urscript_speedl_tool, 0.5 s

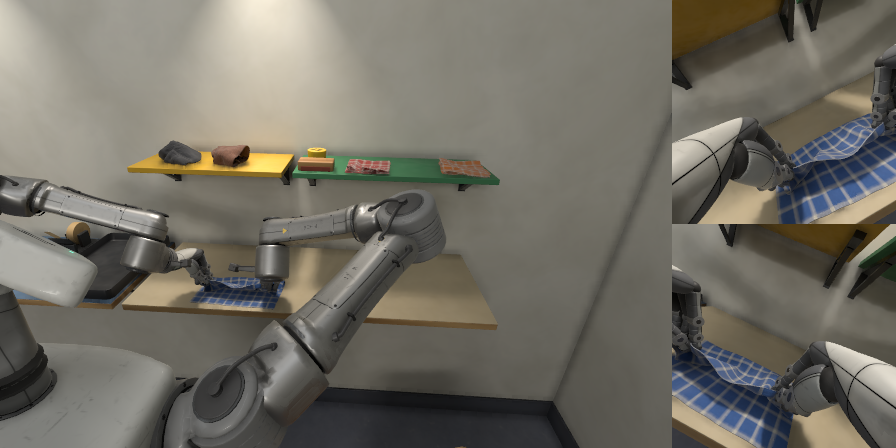R -191 574 811, -22 95 23, 6 -22 97, 0, tips 19 54 132, 28 59 137, 6 47 131, -12 51 132. L -367 572 828, 23 95 20, -7 22 -97, 0, tips 19 -51 134, 27 -59 137, 5 -49 134, -11 -51 132. Base. Camera 622, 1 42 91, 100 -2 0

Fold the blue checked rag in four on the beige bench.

speedl(in_tool([-0.001, -0.015, 0.006, 0.00, 0.00, 0.00]), a=5) # right
rq_move(255) # right
set_thumb([0.000, 0.000, 0.000]) # right
set_index([0.000, 0.000, 0.000]) # right
set_middle([0.000, 0.000, 0.000]) # right
set_ring([0.000, 0.000, 0.000]) # right
speedl(in_tool([-0.003, 0.016, 0.005, -0.02, -0.01, 0.00]), a=5) # left
rq_move(255) # left
set_thumb([0.000, 0.000, 0.000]) # left
set_index([0.000, 0.000, 0.000]) # left
set_middle([0.000, 0.000, 0.000]) # left
set_ring([0.000, 0.000, 0.000]) # left
set_base([0.000, 0.000, 0.000])
